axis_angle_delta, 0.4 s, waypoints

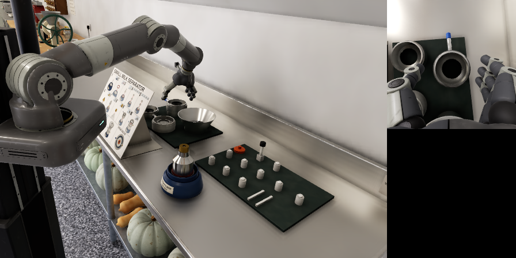R 298 797 119, -28 41 -87, 82 57 1, 129, tips 0 -77 176, 30 75 178, 0 75 178, -30 76 178. Base. Camera 489 -637 620, -6 90 -44, 99 9 6

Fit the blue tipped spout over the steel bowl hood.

position: 0.2 0.4 -6.1; rotation: 0.54 0.14 -0.83 0.6; gripper: 12.9; thumb: 0.0 0.0 0.0; index: 0.0 0.0 0.0; middle: 0.0 0.0 0.0; ring: 0.0 0.0 0.0
base: 0.0 0.0 0.0
